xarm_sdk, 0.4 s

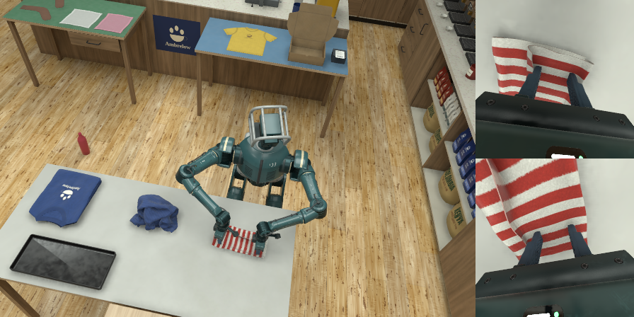R 471 -140 816, -2 1 -100, 99 -17 -2, 46. L 487 68 816, -2 -1 -100, 100 1 -2, 46. Base. Camera 1462 -1 2618, -66 -7 -75, -18 98 7
right.set_servo_cartesian([471.5, -139.7, 815.7, -178.9, -0.1, 80.4])
right.set_gripper_position(353)
left.set_servo_cartesian([486.5, 68.5, 815.7, -178.7, 0.4, 90.5])
left.set_gripper_position(356)
base.move(0.0, 0.0, 0.0)

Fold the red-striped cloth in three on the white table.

right.set_servo_cartesian([466.3, -139.4, 813.7, -178.9, -0.2, 80.5])
right.set_gripper_position(383)
left.set_servo_cartesian([482.1, 68.4, 813.7, -178.6, 0.4, 90.5])
left.set_gripper_position(386)
